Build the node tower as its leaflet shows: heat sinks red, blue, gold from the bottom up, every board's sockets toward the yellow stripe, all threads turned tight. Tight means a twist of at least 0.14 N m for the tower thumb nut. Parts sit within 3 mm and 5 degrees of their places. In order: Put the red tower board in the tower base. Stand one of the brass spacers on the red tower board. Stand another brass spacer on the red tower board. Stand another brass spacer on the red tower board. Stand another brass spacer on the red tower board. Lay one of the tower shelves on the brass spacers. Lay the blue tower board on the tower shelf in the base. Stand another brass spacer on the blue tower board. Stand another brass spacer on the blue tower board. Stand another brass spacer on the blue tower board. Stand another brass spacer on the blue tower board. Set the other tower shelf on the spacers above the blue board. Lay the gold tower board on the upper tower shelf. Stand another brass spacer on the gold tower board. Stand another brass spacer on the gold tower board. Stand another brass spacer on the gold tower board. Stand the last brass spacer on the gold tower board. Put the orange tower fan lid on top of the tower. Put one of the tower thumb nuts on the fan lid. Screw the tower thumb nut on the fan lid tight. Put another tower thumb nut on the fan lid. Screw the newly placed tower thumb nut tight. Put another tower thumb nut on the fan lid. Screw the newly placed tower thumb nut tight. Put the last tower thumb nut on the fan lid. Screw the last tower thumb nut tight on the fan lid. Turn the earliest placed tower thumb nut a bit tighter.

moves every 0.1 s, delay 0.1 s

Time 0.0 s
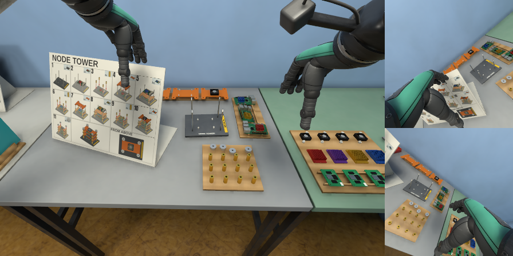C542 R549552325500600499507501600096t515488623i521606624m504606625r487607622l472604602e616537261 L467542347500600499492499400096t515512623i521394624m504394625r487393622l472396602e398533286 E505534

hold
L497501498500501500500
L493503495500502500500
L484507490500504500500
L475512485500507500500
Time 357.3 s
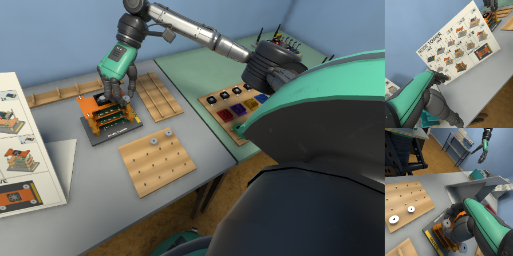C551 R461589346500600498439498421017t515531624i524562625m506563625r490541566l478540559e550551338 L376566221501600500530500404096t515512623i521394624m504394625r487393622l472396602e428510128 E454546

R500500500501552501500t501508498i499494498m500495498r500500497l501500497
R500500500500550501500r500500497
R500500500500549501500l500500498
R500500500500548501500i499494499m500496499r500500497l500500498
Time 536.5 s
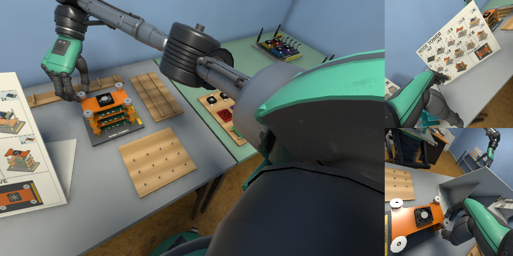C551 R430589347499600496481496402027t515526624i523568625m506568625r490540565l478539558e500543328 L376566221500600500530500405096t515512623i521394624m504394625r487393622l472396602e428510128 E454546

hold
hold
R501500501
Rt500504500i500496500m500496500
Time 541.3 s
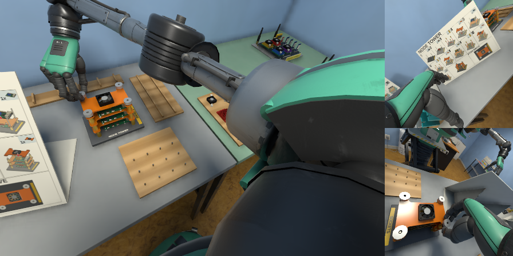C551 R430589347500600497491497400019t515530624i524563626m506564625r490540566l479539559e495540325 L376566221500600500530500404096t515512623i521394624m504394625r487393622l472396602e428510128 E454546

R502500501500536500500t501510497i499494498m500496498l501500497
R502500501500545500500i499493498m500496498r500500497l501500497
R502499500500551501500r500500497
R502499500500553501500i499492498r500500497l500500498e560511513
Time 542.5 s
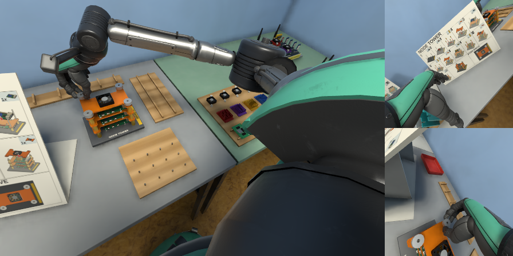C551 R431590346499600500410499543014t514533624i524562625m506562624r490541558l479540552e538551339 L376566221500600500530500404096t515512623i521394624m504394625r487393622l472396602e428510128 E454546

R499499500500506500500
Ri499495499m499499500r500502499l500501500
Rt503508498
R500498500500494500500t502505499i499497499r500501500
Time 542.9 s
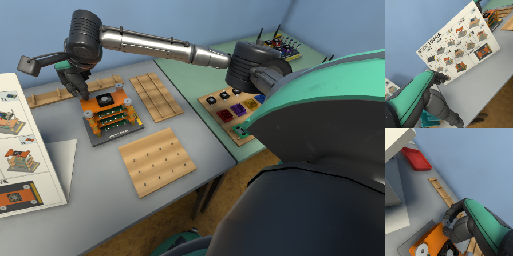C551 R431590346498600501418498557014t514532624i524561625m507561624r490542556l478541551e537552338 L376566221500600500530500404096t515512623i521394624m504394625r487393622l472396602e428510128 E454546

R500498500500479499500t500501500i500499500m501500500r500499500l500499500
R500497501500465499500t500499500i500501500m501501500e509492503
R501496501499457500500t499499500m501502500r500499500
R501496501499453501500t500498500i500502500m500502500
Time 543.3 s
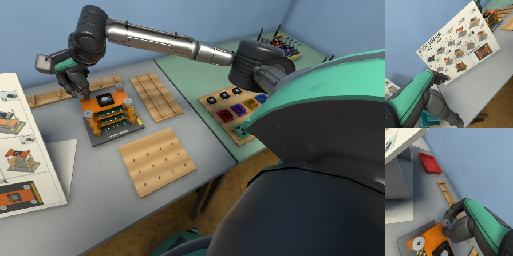C551 R431589346499600501408499539016t515531624i524562626m506561625r490542556l478541551e539550339 L376566221501600500530500405096t515512623i521394624m504394625r487393622l472396602e428510128 E454546

R500496501499451501500t500497500i500502500m500503500
R500498501500450500500i500503500m500503500
R500500501500449500500t500498500i500504500m500503500r500499502l501500501
R500501500499448500500m500502500r500499504l500500503
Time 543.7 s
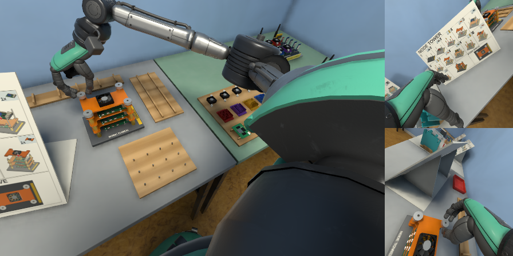C551 R431588347499600499407499464022t514528624i524565626m507565625r490542556l478541551e533550339 L376566221500600500530500404096t515512623i521394624m504394625r487393622l472396602e428510128 E454546

R499502500499447501500t500498500r500499503l501499503
R499503500500449501500t501498500m500501500r500500506l501499506
R499503499500457500500r500500505l501499504
R500503499501464499500l500499504
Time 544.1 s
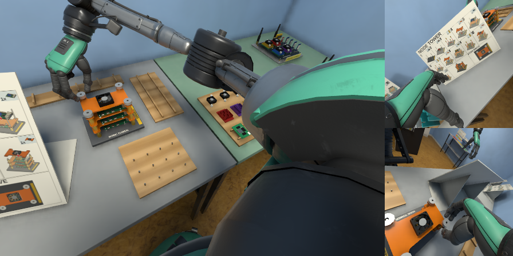C551 R431588347498600497457497410026t514526624i524568626m507567625r490540561l479540555e511546333 L376566221500600500530500404096t515512623i521394624m504394625r487393622l472396602e428510128 E454546

R501502500501476499500r500500502l500500502
R501500500501490499500r500500502l500500502
R501500501
hold
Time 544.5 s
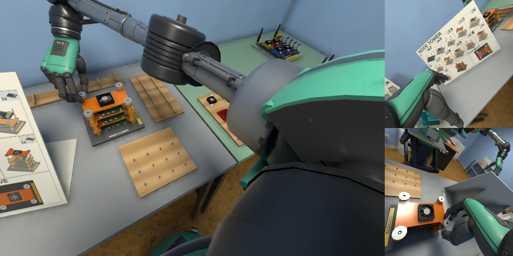C551 R431589347500600497492497400027t515526624i524568626m507568625r490540565l479539559e495540326 L376566221500600500530500404096t515512623i521394624m504394625r487393622l472396602e428510128 E454546

hold
Ri499497499
Rt500504500i499493499m500496500
hold
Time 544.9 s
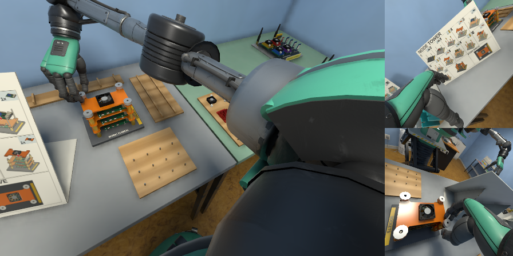C551 R431589347500600497492497400027t515526624i524568626m507568625r490540566l479539560e495540325 L376566221500600500530500404096t515512623i521394624m504394625r487393622l472396602e428510128 E454546

R500500500500503500500t500504500i500496500m500496500
R500500500500515500500t500503500i500501500m500497500
R501500501501527500500t500501500i500499500m500499500e545518525
R502500501500539500500t500505499i500497499m500498499r500500498l500500498
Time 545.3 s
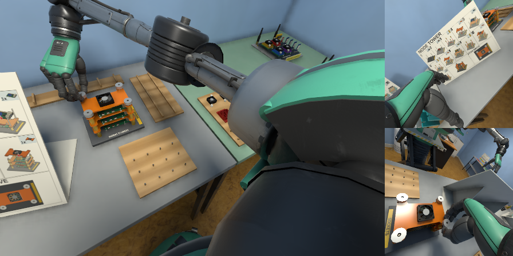C551 R430589347500600498483498401018t515530624i524563625m507563625r490540566l479539560e499542328 L376566221501600500530500404096t515512623i521394624m504394625r487393622l472396602e428510128 E454546

R502500500500547500500t501508497i499494498m499496498r500500497l501500497
R502499500500552501500t501508497
R501499500500553501500t501508498i499493499m500495499r500500497l501501497e557507511
R500499500500552501500r500500497
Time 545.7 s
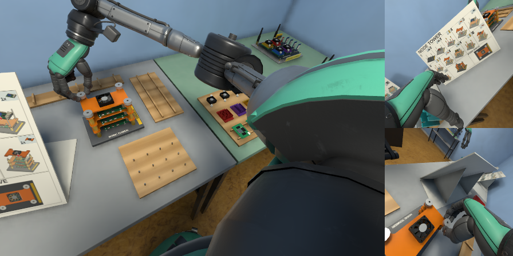C551 R431590347500600499427499431015t515533623i524563625m506562624r490540563l479539557e523550337 L376566221501600500530500404096t515512623i521394624m504394625r487393622l472396602e428510128 E454546

R500499500500550501500m500496499l500500498
R500500499500550501500r500500497l500500498e524501501
R500499499500550500500t501506498i499495498m500498499l500500498e512506499
R500499499500547500500r499501497l500501498
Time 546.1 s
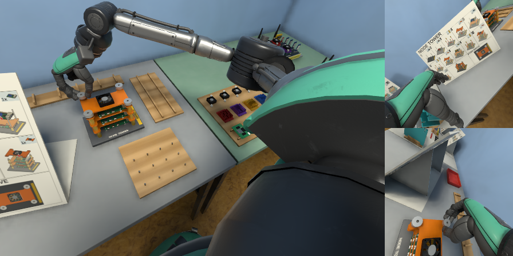C551 R431590346499600499400499499014t515532624i524562626m506561625r491540560l479540554e538550339 L376566221500600500530500405096t515512623i521394624m504394625r487393622l472396602e428510128 E454546

R499499500501543501500t502504499i499496498m500498499l500501498
R499499500501530501500t502505499
R500499500500514500500t503508498i499496499m500497499r500501499l500501499
R500499500t503510497l500501499
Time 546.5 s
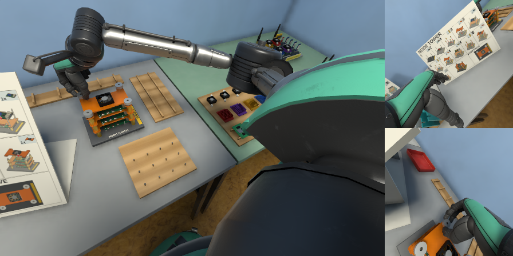C551 R431589346498600501416498555015t514531624i524561625m506561625r490541557l479541552e537553338 L376566221501600500530500404096t515512623i521394624m504394625r487393622l472396602e428510128 E454546

Rt503506498i499497499m500499499r500501499
Rt502506499
R500498500500490500500t501503500i500498500m500499500
R500497500500475500500t499500500i501500500m500500501
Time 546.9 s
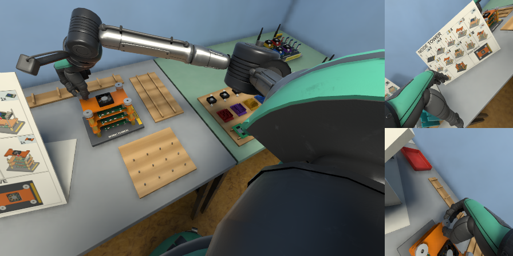C551 R431589346499600500418499557015t515531624i524562625m506561624r490542556l478542551e537553338 L376566221500600500530500404096t515512623i521394624m504394625r487393622l472396602e428510128 E454546

R501497500500462500500t500499500i500501500m500501500r500500501
R501496501500454500500t500498500i500502500m500502500
R501496501499451500500t500498500i500503500m500502500
R500497501499449500500t500497500i500503500m500503500
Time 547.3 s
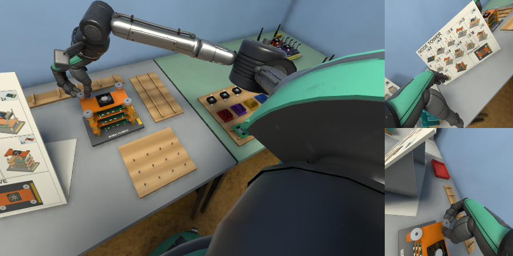C551 R431588346499600500401499511018t515530624i524564625m506563625r490542557l478542551e539551338 L376566221500600500530500404096t515512623i521394624m504394625r487393622l472396602e428510128 E454546

R500499501500448501500
R499500500500448501500i500502500m500503500r500499502l500499502
R499501500499448500500t500499500i499502500m500502500r500500503l501498503
R499502500499447500500t500499500m500502500r500499504l501498506
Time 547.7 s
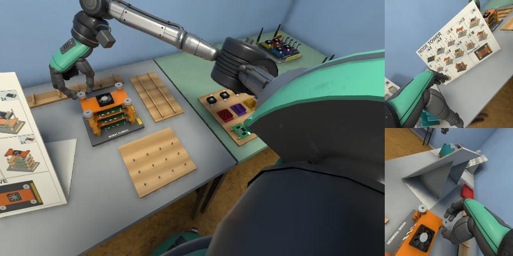C551 R431588347499600499420498441024t515527624i524567625m506566625r490542558l478542552e526551337 L376566221500600500530500404096t515512623i521394624m504394625r487393622l472396602e428510128 E454546

R499503499500452500500
R499503499501460500500t500499500r500500502l500500503
R500503500501468500500r500500502l500500502
R501501500500482500500r500500502l500500502
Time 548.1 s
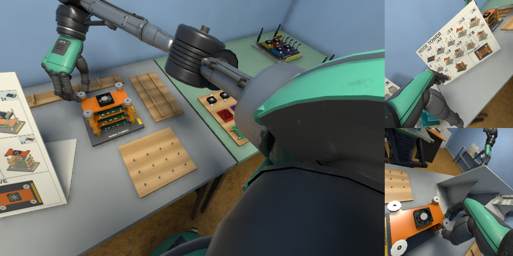C551 R430589347499600497476497403026t514527624i524568625m506568625r490541562l479540557e503544330 L376566221500600500530500405096t515512623i521394624m504394625r487393622l472396602e428510128 E454546

R501500500501494499500r500500502
Rr500500502
hold
hold
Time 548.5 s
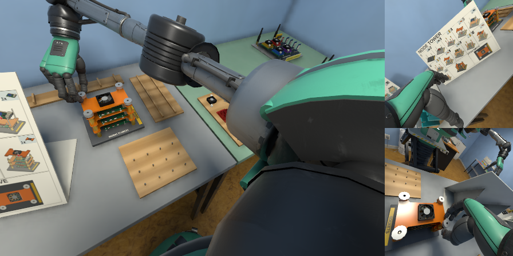C551 R430589347500600497492497400027t514526624i524568625m506568625r490541564l478539559e495540325 L376566221500600500530500404096t515512623i521394624m504394625r487393622l472396602e428510128 E454546

Ri500499500r500499501
Rt501504500i500495500m500495500
hold
Ri500495500m500495500
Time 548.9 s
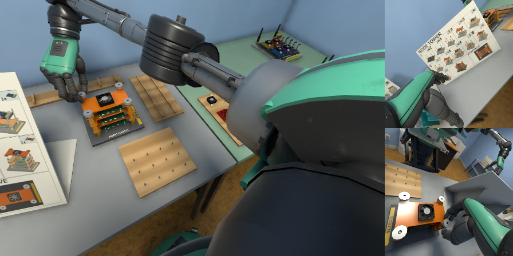C551 R430589347500600498492498400022t515528624i524565626m506565625r490540566l478540559e495540325 L376566221500600500530500404096t515512623i521394624m504394625r487393622l472396602e428510128 E454546

R500500500500503500500i500499500m499500500
R500500501500515500500t500503499i500498499m500498499
R501500501500528500500t500507498i499496498m500497498r500500497l500500498e544518524
R502499501500539500500t501510497i499494498m500495498l501500497
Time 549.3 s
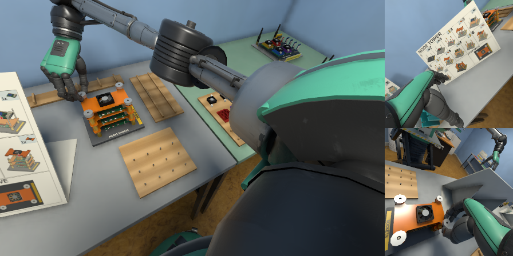C551 R430589347500600498477498403017t515531624i524563625m506563625r490540566l478540559e499542328 L376566221501600500530500404096t515512623i521394624m504394625r487393622l472396602e428510128 E454546

R502499500500547500500t501508498r500500497
R502499500500551501500r500500497l501501498
R501499500500552501500r500500497l500500498e557509511
R501499499500552501500r500500497l500500498
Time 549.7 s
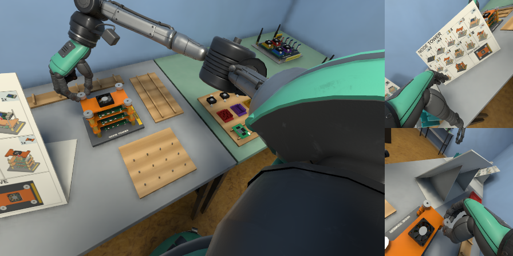C551 R431590347499600499421499438014t515533623i524563625m506562624r490540562l479540556e523551336 L376566221501600500530500404096t515512623i521394624m504394625r487393622l472396602e428510128 E454546

R501499499500551501500r500500497l500500498
R500499499500550501500l500501498
R499499499500549500500
R499499499500547500500r500501498l500501498
